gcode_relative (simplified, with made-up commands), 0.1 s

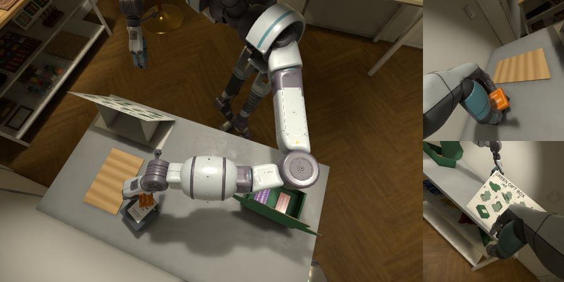R 447 -299 1027, 6 7 -100, 70 71 9, 28, tips 22 34 153, 30 82 155, 6 82 155. L 811 263 996, 6 4 -100, -89 46 -3, 50, tips 21 -17 153, 30 -87 155, 6 -88 154. Base. Camera 642 578 1893, -20 -32 -93, -78 62 -5

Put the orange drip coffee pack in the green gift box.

T1 G91 G1 X0.0 Y0.0 Z0.0 A0.0 B0.0 C0.0 S28.0
T2 G91 G1 X-22.3 Y3.3 Z0.4 A-0.2 B0.0 C-2.5 S35.1
